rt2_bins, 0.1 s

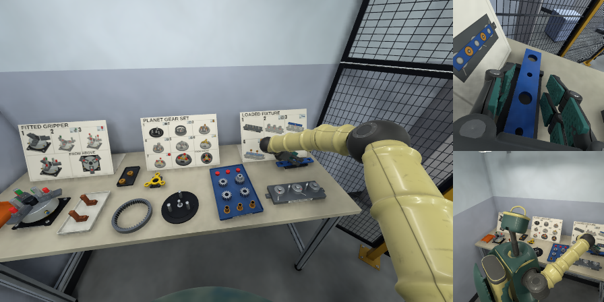R 974 -56 45, 47 -71 -53, -83 -55 1, 50. Head 23 37. Camera 131 34 656, 74 31 -60, 39 -92 0

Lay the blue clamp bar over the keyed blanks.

0 128 128 128 128 128 129 208 128 128
